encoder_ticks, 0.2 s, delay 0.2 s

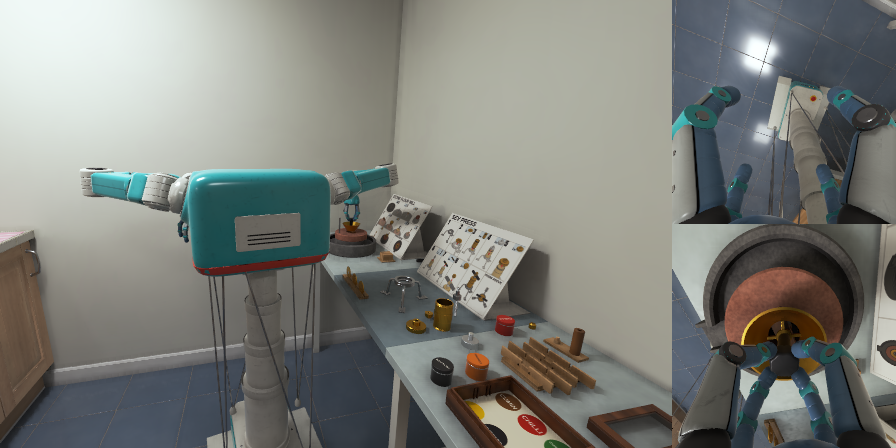R joints 59 90 -63 86 98 -83 166, 433 -552 168, -2 0 -100, -91 -40 2, 25, tips 0 -19 123, 19 0 123, 0 19 123, -19 0 123. L joints 76 62 -69 133 -90 88 54, 331 201 170, 1 0 -100, 85 -52 1, 106, tips 0 60 123, 60 0 123, 0 -59 123, -60 0 123. Torso joints 478. Base. Camera -1037 194 532, 89 -40 -23, -40 -92 2
2717,3068,1330,3022,3166,1101,3936,25,0,-19,123,19,0,123,0,19,123,-19,0,123,2907,2758,1268,3559,1019,3046,2667,106,0,60,123,60,0,123,0,-59,123,-60,0,123,478,0,0,2048

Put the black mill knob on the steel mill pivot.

2711,3067,1340,3023,3161,1097,3764,35,0,-23,122,26,0,123,0,25,123,-25,0,123,2907,2758,1268,3558,1019,3046,2667,107,0,60,124,60,0,123,0,-60,123,-60,0,122,478,0,0,2048
